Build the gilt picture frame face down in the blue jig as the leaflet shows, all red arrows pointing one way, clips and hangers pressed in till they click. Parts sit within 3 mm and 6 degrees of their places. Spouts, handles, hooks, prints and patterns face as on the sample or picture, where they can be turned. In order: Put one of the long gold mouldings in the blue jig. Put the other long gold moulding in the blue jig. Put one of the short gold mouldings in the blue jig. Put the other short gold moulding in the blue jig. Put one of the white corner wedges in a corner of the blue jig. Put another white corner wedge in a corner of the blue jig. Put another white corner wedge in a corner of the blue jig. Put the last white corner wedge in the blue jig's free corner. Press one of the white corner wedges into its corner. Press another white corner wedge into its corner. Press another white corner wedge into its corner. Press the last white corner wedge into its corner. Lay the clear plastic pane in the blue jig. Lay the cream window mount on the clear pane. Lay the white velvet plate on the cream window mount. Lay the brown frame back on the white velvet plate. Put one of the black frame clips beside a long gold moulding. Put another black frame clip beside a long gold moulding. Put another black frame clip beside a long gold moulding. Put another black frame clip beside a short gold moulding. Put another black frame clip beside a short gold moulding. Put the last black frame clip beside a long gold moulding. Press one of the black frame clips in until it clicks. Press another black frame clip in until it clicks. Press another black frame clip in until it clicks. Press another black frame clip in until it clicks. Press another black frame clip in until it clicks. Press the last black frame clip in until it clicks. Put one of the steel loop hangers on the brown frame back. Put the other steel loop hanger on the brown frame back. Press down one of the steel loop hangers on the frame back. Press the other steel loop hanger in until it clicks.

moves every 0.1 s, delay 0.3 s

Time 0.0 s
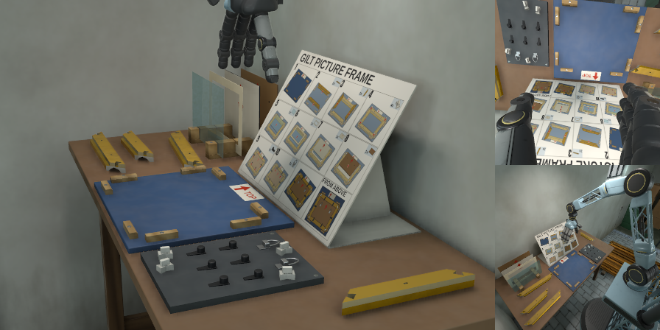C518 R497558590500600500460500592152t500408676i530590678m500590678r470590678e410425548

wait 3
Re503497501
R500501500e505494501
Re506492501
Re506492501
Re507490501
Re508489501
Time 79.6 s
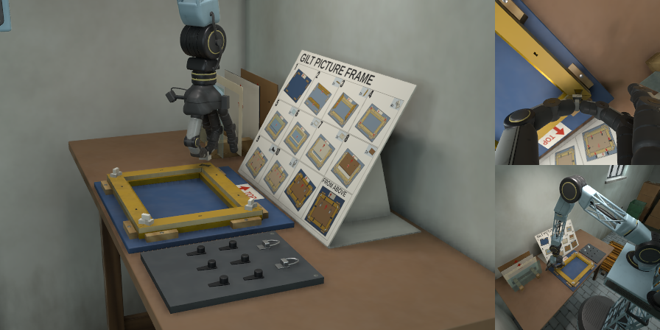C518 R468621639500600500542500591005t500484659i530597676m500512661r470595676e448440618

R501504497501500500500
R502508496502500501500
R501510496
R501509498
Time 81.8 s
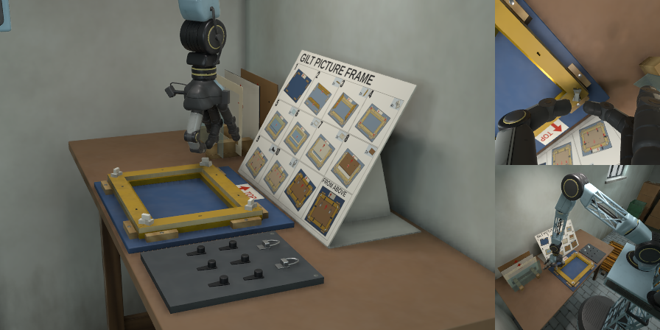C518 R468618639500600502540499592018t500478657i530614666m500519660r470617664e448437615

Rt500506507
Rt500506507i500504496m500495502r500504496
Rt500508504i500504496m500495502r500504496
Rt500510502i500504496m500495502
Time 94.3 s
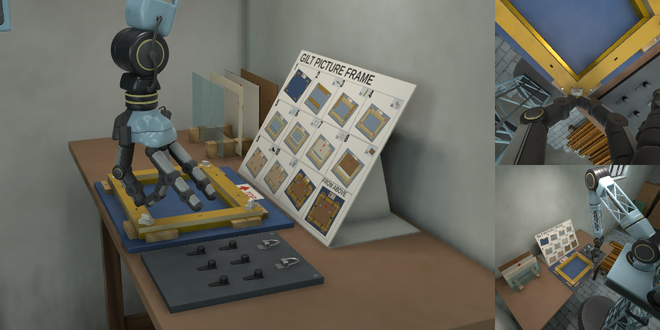C518 R445614548499600500592501460000t500487676i530626656m500508676r470626656e467432569

R500512501
R499510500500500499500m500498499
R499513499t500503499m500498500
R500516499t500504498m500498501
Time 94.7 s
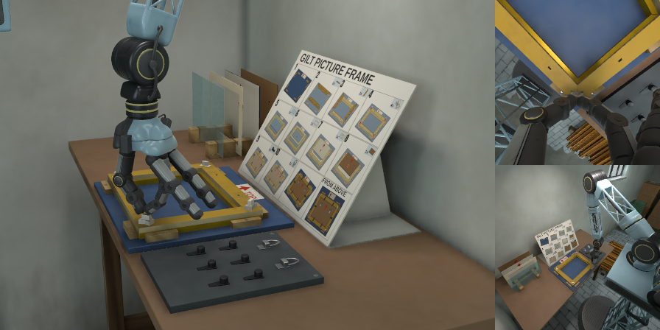C518 R445618548499600500592501460000t500487676i530626656m500507676r470626656e469438571

R500516500t500504499
R501515500t500507498m500497501
R502514500t500510498m500495501
R500514500t500512497m500494501
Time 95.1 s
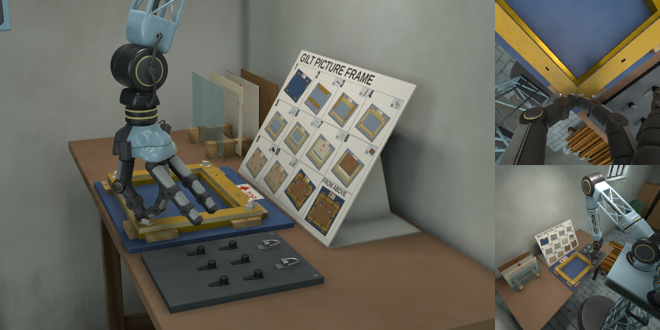C518 R445621548500600500592500460000t500487676i530626656m500506673r470626656e470441572

R498514501t500514496
R500513500t500515496
R502511500t500515495
R502505500
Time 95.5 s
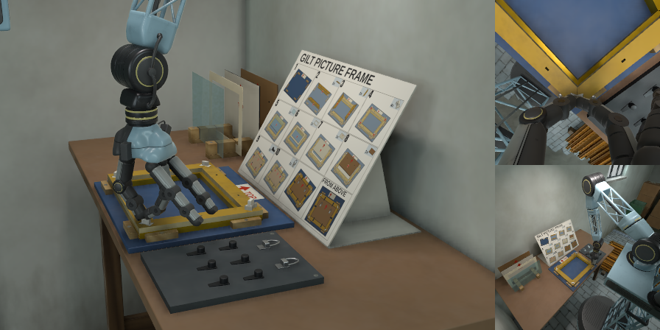C518 R445621548500600500592500460000t500487675i530626656m500506673r470626656e470441571

R502498500
R502489500t500500499m500500501
R501481500
R499483500m500498499
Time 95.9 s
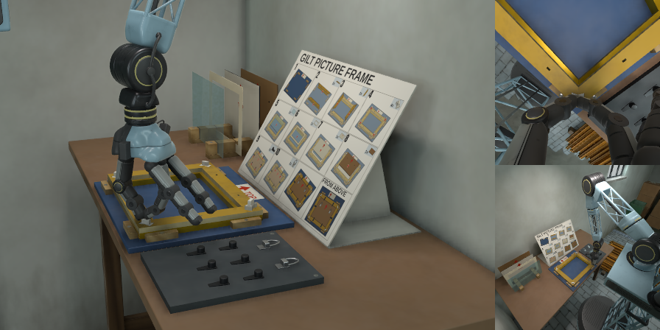C518 R444621548499600500592501460000t500489676i530626656m500507674r470626656e470441572

hold
hold
hold
R504493501500504500500
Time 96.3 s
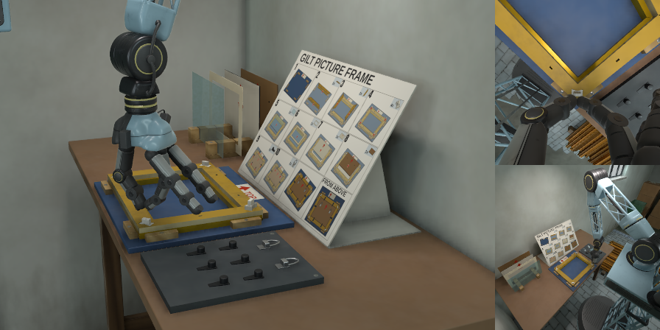C518 R445615549500600500592500460000t500487676i530626656m500508676r470626656e467434570

R511488504500510500500
R524490509500520500500
R534496513500529500500
R543499516500537500500
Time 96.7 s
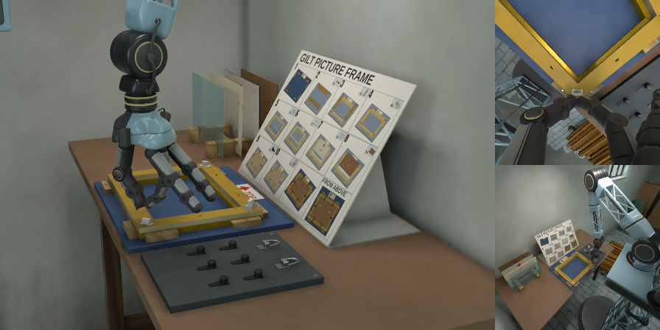C518 R445614549500600500591500459000t500487676i530626656m500507676r470626656e467433569

R547499518500541500500
R549499519500543500500
R549499520500543500500
R549500520500543500500
